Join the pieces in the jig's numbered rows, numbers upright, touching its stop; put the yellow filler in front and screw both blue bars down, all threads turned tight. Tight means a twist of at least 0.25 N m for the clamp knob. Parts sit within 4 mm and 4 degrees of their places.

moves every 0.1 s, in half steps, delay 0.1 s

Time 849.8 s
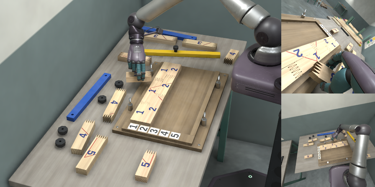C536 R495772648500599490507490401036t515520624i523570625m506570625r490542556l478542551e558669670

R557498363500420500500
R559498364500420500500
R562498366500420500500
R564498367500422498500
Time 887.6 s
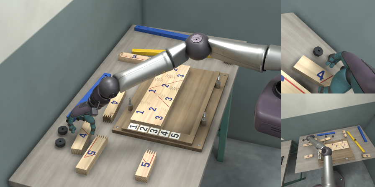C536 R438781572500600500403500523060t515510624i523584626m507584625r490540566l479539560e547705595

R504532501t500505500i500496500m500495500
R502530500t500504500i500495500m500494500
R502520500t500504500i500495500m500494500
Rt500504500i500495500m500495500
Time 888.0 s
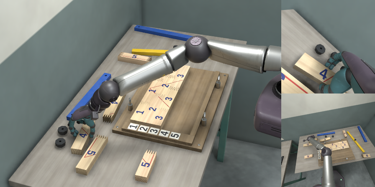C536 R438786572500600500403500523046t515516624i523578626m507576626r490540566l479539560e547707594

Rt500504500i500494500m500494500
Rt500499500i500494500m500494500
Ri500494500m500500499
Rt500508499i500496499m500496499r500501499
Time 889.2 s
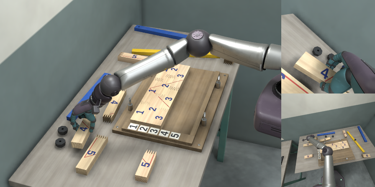C536 R440777572499600500403499523036t515520624i523571625m506570625r491540560l479539555e548702597

R623466530
R639484533500504498500r499501498l500501498
R648494534500504500500
R651498533500506500500e590450581
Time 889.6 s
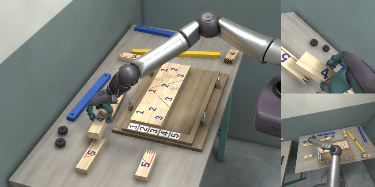C536 R459772577500600500403500525035t515520624i523571625m505570625r490540557l479540552e558691611

R653500533r500502499l500501499e593458576
R651500533500506498500e594464568
R650498535498506498500e599464563
R650500535498506498500e602468557
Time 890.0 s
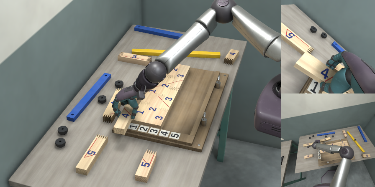C536 R483772583500600500404500528035t515520624i523571625m505570625r490542556l478541551e573683624

R650498535498506498500e605470551
R651500533500506500500e608472546
R649498532e613474541
R647500532500504500500e618478535
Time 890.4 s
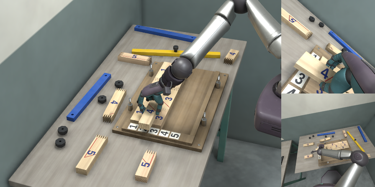C536 R506772588500600500405500531035t515520624i523571625m505570625r490542556l478541551e590678633

R639498531500504498500e615478527
R623502526500504498500e606486521
R592518519500504498500
R561536512
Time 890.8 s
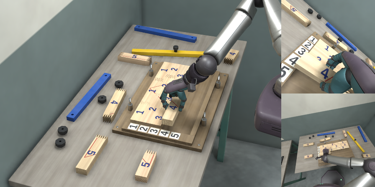C536 R528772593500600500406500533035t515520624i523571625m505570625r490542556l478541551e609675639

R532550505
R512548502
R504534499
R502518498
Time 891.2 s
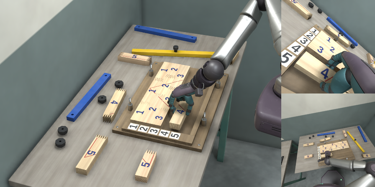C536 R533779595500600500406500534035t515520624i523571625m505570625r490542556l478541551e614680641

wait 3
Rt503540485r500501499
hold
R500498498
R498500498
hold
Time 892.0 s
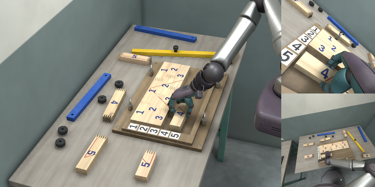C536 R534781595500600500406500534035t515520624i523571625m505570625r490543556l478541551e613682641

hold
hold
hold
R503504496e503514505
R501510492500498502500e499522504
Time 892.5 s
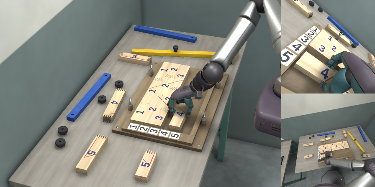C536 R533781594500600500406500534035t515520624i523571625m505570625r490543556l478541551e613682641

R498510488e493524503
R496506485
R498502488
R499500492
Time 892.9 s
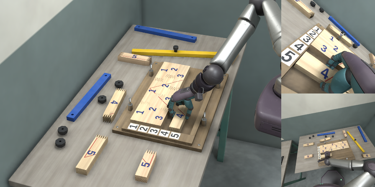C536 R533782593500600500406500533035t515520624i523571625m505570625r490543556l478541551e612685642

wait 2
R501498494t501521495i499490498m500489496
R501498492t501500500i500499500m500499500
R503498492t500498500i500502500m500502500
R505500493t500497500i500504500m500504500
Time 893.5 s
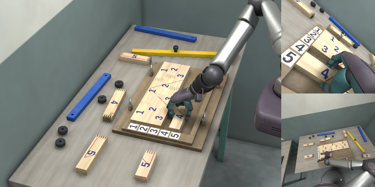C536 R532783592500600500406500534039t514518624i523572626m505571625r490543556l478541551e611686642

R507500497t501492500i500510500m500510500r500499502l500499501
R506498499t501489500i501514500m501513500r500497503l501497503
R506484501t501493500i501508500m501508500r500498506l501498505
R502468500t500498500r500499504l500499503
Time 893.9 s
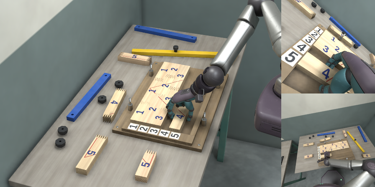C536 R533783591500600500406500533056t515510624i523582626m506581626r490541557l478540552e611686642

R498438502t500501500m500502500l500500502e514440488
R489414504r500500502l500500502e518418479
R468404511e510410473
R442410521500498500500r500500502l501500502e495414469
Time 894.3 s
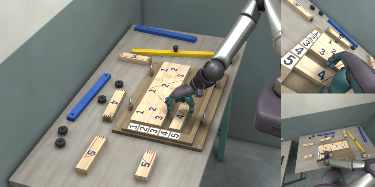C536 R532773592500600500406500533061t515509624i524585626m506585625r490540562l478539557e614674639

R412436530r500500502l501500502e470442473
R390460539498496500500r500500502e449472478
R380480543500496500500r500500502e436498484
R373490546500496500500l500500501e427512486
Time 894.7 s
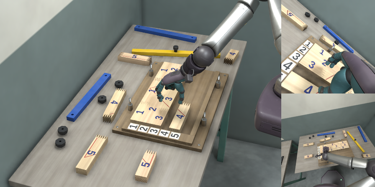C536 R521763596500600500405500532061t515509624i524585626m506585625r490540565l479539559e610667636

R373496546500496500500e425522488
R373498546500496502500e423530486
R373498546500496502500e423538486
R373500546502496502500e422544483
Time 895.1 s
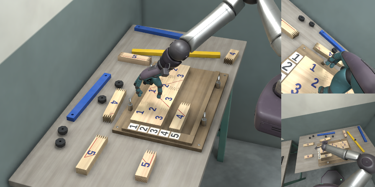C536 R500762604501600499405501530061t515509624i524585626m506585625r490540566l479539560e598670633

R373500546502496502500e420552481
R375508547502496500500e420562479
R386528542500496500500e421574477
R401550537
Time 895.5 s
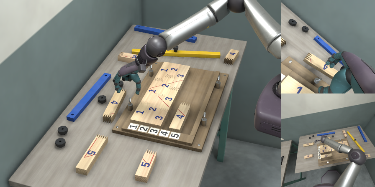C536 R479763611500600500404501528061t515509624i524585626m506585625r490540566l479539560e585678630

R431576525
R459592516502498502500
R483586507
R495566503
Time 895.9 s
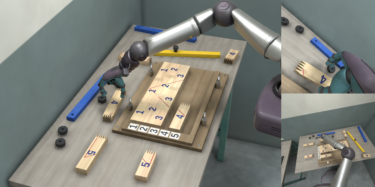C536 R465773616501600499403501526061t515509624i524585626m506585625r490540566l479539560e575690627

R500538502
hold
hold
hold
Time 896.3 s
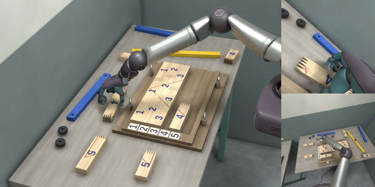C536 R464782617500600500403500526061t515509624i524585626m506585625r490540566l479539560e573695626

hold
R502510498t500505500i500495500m500495500
R502522498
R502530498t500505500i500495500m500495500
R502530498t500504500i500495500m500495500
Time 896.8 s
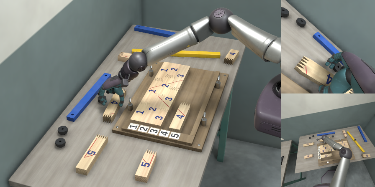C536 R464783617500600500403500526054t515512624i524581626m506581626r490540566l479539560e572696626

R502520498t500504500i500495500m500495500
Rt500504500i500495500m500495500
Rt500504500i500494500m500495500
Rt500499500i500494500m500495500
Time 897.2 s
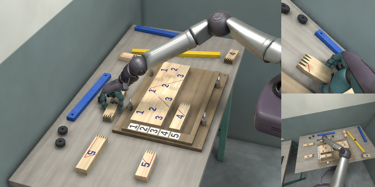C536 R464787616500600500403500526043t515517624i524575626m506575625r490540566l479539560e571698625

Ri500497500m500495500
Rt500509499i500496499m500497499
Rt502526494i499490497m500492496r500500498l500501498
R502496500t504540487i498484495m500485494r500500497l501500497
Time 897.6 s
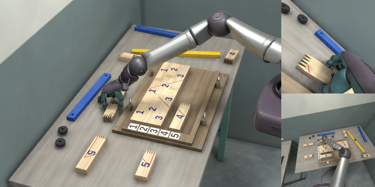C536 R464787616500600500403500526039t515516624i524570626m506571626r490540566l479539560e571698625

R502482500t504541485i498480494m499482493l501500497
R504462501t504540485i498478493m499480492r500500497l501500497
R508434503500506500500r500500497
R513414508500512500500l500500498
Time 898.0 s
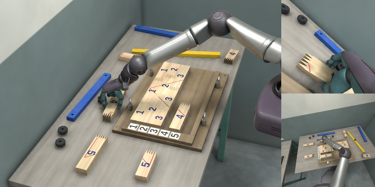C536 R464784617500600500403500526036t515520624i525571625m506571625r491540562l479539556e572695626

R523420518500528500500r499500497l500500498e519442505
R538440528500542500500
R554466539500562500500r500501497l500501498
R565484547500576500500
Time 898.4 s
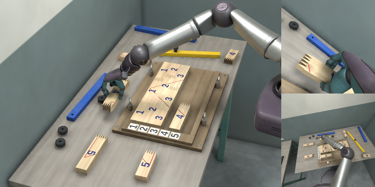C536 R467774619500600500407500537036t515520624i525571625m506571625r490540559l479539554e575688627

R575494551500586500500
R579496551500590500500t505540485r499501499l500501499e503474494
R581498550502592498500e501482494
R582498546502592498500e497490493
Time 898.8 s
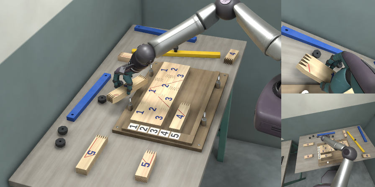C536 R478772626500600499432500573036t515520624i525571625m506571625r490541557l479540552e577681626

R582498542500592498500r500501499l500501499
R585498540500592498500
R585498536500592498500
R586498534500594498500
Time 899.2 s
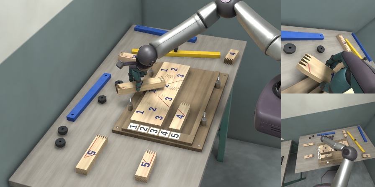C536 R491772634500600500477500597036t515520624i525571625m506571625r490542556l478542551e577679625

R586498530500594498500
R589498527500594498500
R590500523500592498500e508518511
R590500521500592500500
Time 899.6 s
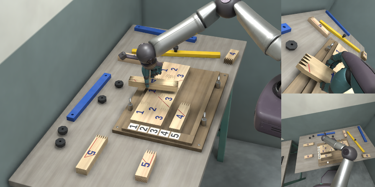C536 R504772639500600500528500596036t515520624i525571625m506571625r490542556l478542551e577679625

R590500519498592500500
R590500517498592500500
R593498513498592498500
R593498511498592498500
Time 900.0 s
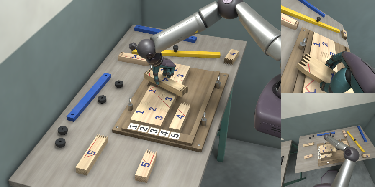C536 R520772643499600500576500565036t515520624i525571625m506571625r490542556l478542551e581682629

R594498507498592498500
R594500505498592500500
R595500503500592500500
R593500501500590500500
